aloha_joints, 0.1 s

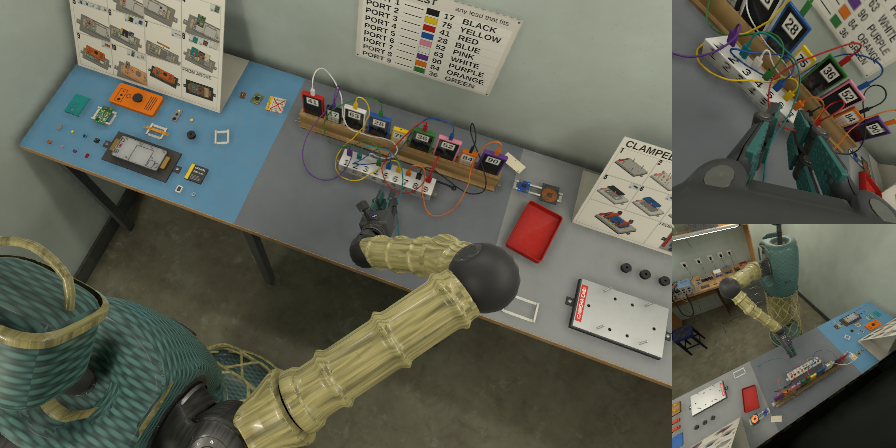R joints 111 29 23 116 -9 56 115, 794 -190 907, 87 16 -46, 37 -83 42, 21. Torso joints 746. Base. Camera 182 -371 2242, 33 19 -93, 51 -86 0
[1.933, 0.510, 0.395, 2.026, -0.165, 0.981, 2.014, 0.19, 0.746, 0.000, 0.000, 0.000]

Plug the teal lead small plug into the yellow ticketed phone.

[2.056, 0.487, 0.271, 2.029, -0.095, 0.772, 1.901, 0.55, 0.746, 0.000, 0.000, 0.000]
